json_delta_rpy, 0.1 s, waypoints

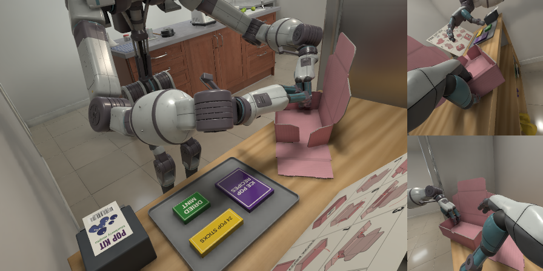R 734 -31 1018, -37 63 -68, 64 70 30, 119, tips 22 -31 142, 30 145 144, 6 145 145. L 679 244 914, 14 -7 -99, -53 84 -13, 4, tips 22 -48 152, 30 -73 154, 6 -72 154. Base. Camera 1120 -558 1363, -68 49 -54, 65 75 -14

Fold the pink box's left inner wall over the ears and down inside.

{"right": {"position": {"x": -13.2, "y": 14.9, "z": 20.2}, "rotation": {"roll": -1.5, "pitch": -14.4, "yaw": 11.2}, "thumb": {"thumb_x": -0.1, "thumb_y": 5.9, "thumb_z": 3.7}, "index": {"index_x": -0.1, "index_y": -4.4, "index_z": 3.0}, "middle": {"middle_x": 0.0, "middle_y": -3.5, "middle_z": 3.0}}, "left": {"position": {"x": 6.9, "y": 0.5, "z": 0.1}, "rotation": {"roll": 0.4, "pitch": -0.5, "yaw": 0.3}, "grip": 0.01, "thumb": {"thumb_x": 3.0, "thumb_y": -14.9, "thumb_z": -5.0}, "index": {"index_x": -0.3, "index_y": 9.7, "index_z": -3.2}, "middle": {"middle_x": 0.2, "middle_y": 5.5, "middle_z": -2.1}}, "base": {"forward": -0.4, "left": 0.5, "turn_left": 0.0}}
